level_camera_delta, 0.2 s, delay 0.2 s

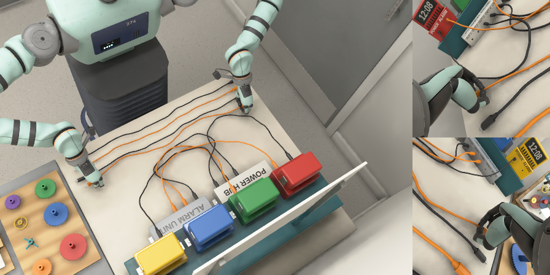R -247 1274 417, -3 100 3, 61 4 -79, 0, tips 15 32 90, 16 44 92, 6 37 56. L 224 1278 695, -2 100 3, -48 -4 87, 0, tips 14 -31 90, 16 -43 92, 5 -37 58. Base. Camera 1290, 7 91 41, 100 -8 0

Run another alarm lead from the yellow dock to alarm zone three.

R503443484500459499500t504521486i505480483m500500498 L449443455499539500500t504479486i505520483m500500497 B500500500
